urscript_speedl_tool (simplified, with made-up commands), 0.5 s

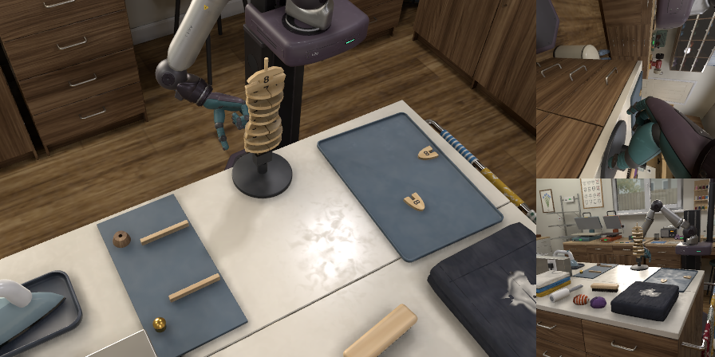R -50 1033 1036, 38 64 -67, 87 -1 49, 59, tips 15 -2 125, 15 99 126, 6 44 74, -10 40 66, -21 39 59. Base. Camera 1950, 1 75 66, 100 -1 0

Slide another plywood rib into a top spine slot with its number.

speedl(in_tool([0.000, 0.000, 0.000, 0.00, 0.00, 0.00]), a=5)
rq_move(135)
set_thumb([0.001, 0.017, -0.001])
set_index([0.000, -0.015, 0.001])
set_middle([0.000, 0.000, 0.000])
set_ring([0.000, 0.000, 0.000])
set_little([0.000, 0.000, 0.000])
set_base([0.000, 0.000, 0.000])
